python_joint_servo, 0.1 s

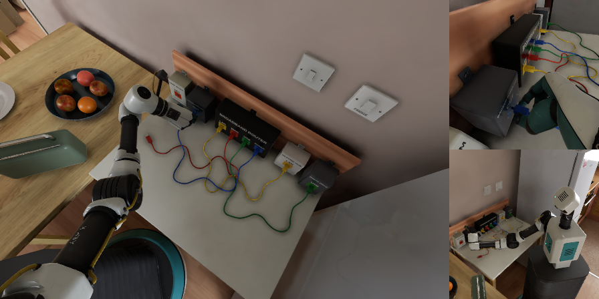R joints 41 11 46 -41 -91 146, 543 -498 57, 37 -45 -81, -77 -63 0, 5, tips 16 31 124, 16 56 126, 7 45 64, -10 43 57, -22 41 52. Torso joints 353. Base. Camera 66 -440 787, 38 -17 -91, -27 -96 7
arm.servo_j([0.720, 0.198, 0.804, -0.712, -1.591, 2.556])
arm.gripper.move(0.005)
arm.move_thumb(0.016, 0.031, 0.124)
arm.move_index(0.016, 0.056, 0.126)
arm.move_middle(0.007, 0.045, 0.064)
arm.move_ring(-0.010, 0.043, 0.057)
arm.move_little(-0.022, 0.041, 0.052)
torso.move(0.353)
base.move(0.000, 0.000, 0.000)

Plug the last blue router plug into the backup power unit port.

arm.servo_j([0.762, 0.199, 0.724, -0.717, -1.556, 2.577])
arm.gripper.move(0.000)
arm.move_thumb(0.019, 0.058, 0.114)
arm.move_index(0.022, 0.029, 0.112)
arm.move_middle(0.007, 0.045, 0.063)
arm.move_ring(-0.010, 0.043, 0.056)
arm.move_little(-0.021, 0.041, 0.051)
